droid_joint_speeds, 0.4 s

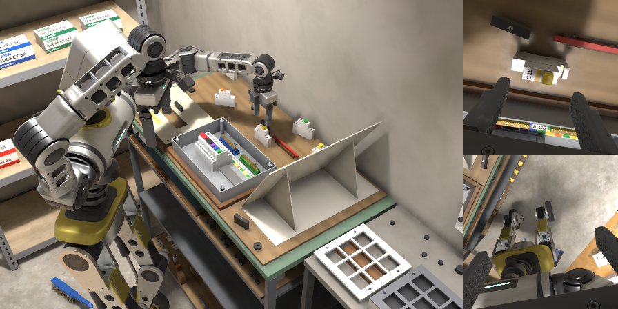R joints 168 28 -122 80 -27 115 -133, 298 -167 533, 0 0 -100, 0 -100 0, 110. L joints 64 68 -55 87 80 -99 58, 449 430 129, 0 -1 -100, 67 -74 0, 64. Torso joints 468. Base. Camera 664 -1083 1281, -16 74 -66, 98 19 -3

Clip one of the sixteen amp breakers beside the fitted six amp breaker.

[0.00, 0.00, 0.00, 0.00, 0.00, 0.00, 0.00, 0.00, -0.06, -0.01, -0.02, -0.06, -0.04, 0.09, 0.06, 0.42, 0.000, 0.000, 0.000, 0.000]
